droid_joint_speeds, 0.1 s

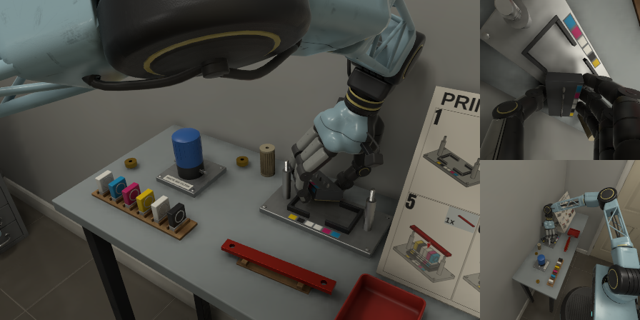R joints 79 70 61 89 131 -67 45, 601 -423 44, -4 28 -96, -60 76 24, 49, tips 0 -32 180, 30 44 178, 0 40 183, -30 40 183. Torso joints 525. Camera -22 -605 536, 71 42 -56, 47 -88 -6

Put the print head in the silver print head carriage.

[0.01, -0.05, 0.04, -0.03, 0.05, -0.07, -0.02, 0.78, 0.000, 0.000, 0.000, 0.000, 0.000, 0.000, 0.000, 0.000, 0.000, 0.000, 0.000, 0.000, 0.001]
